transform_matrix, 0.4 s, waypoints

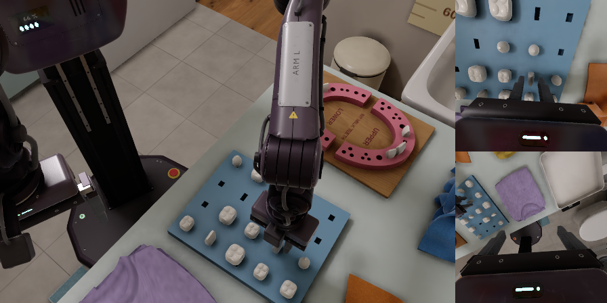R 488 -133 332, 1 1 -100, 1 -100 -1, 110. L 551 195 59, 0 0 -100, 89 45 0, 29. Base. Camera 788 -42 831, -50 27 -82, 49 87 -1
right matrix: 1.000 0.005 0.006 0.488 0.005 -1.000 0.006 -0.133 0.006 -0.006 -1.000 0.332; gripper: 0.110
left matrix: -0.451 0.892 -0.005 0.551 0.892 0.451 0.004 0.195 0.005 -0.003 -1.000 0.059; gripper: 0.029
base: 0.000 0.000 0.000

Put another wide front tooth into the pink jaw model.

left matrix: -0.452 0.892 -0.003 0.551 0.892 0.452 0.004 0.194 0.005 -0.001 -1.000 0.039
